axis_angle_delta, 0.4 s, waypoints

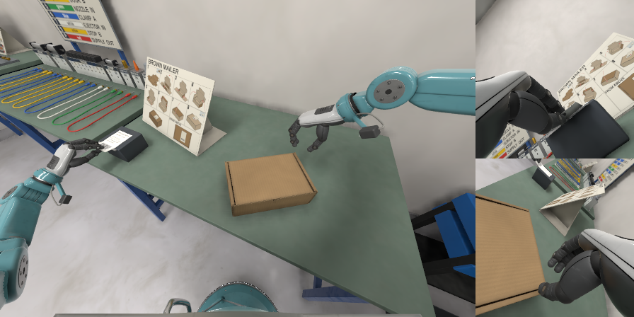R 517 -196 969, 0 0 -100, 57 82 0, 30, tips 15 24 124, 21 69 125, 4 69 125. L 584 514 885, 81 -39 -43, -39 19 -90, 0, tips 15 -42 124, 21 -52 126, 4 -52 125. Base. Head 0 49. Camera 171 0 1301, 66 0 -75, 0 -100 0

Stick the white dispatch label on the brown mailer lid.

right position: 0.0 0.0 0.1; gripper: 3.0; thumb: 0.0 0.0 0.0; index: 0.0 0.1 0.0
left position: -1.7 0.8 5.2; rotation: 0.49 0.87 0.03 0.3; thumb: 0.5 -3.3 -1.9; index: -0.3 2.5 -1.4; middle: 0.1 1.3 -0.7
base: 0.0 0.0 0.0
